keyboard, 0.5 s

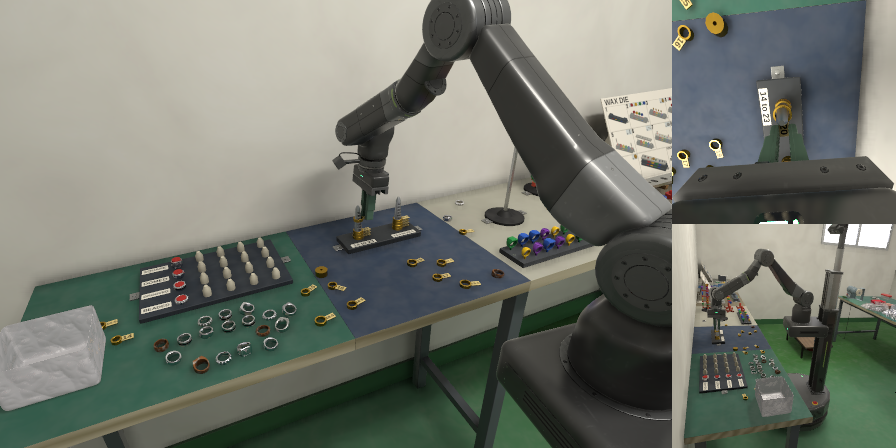R 66 476 958, -8 100 -4, -39 0 92, 13. Base. Camera 1358, -2 47 88, 100 3 0

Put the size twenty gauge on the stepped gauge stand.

> f25 s1 x13
